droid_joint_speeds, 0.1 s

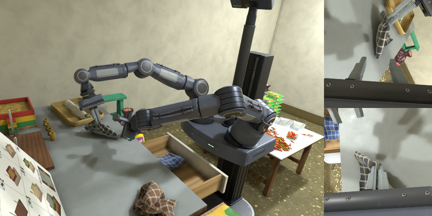R joints 13 64 6 27 -5 99 -97, 630 -282 881, -16 38 -91, 98 1 -17, 3. L joints -1 66 33 70 4 39 -25, 570 -147 877, 1 -80 -60, -57 -50 65, 50. Torso joints 444. Base. Camera 997 675 1390, -57 -72 -39, -80 59 7

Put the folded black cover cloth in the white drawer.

[0.00, 0.00, 0.00, 0.00, 0.00, 0.00, 0.00, 0.98, -0.21, 0.11, -0.06, -0.04, -0.06, -0.43, 0.00, 0.58, 0.000, 0.000, 0.000, 0.00]
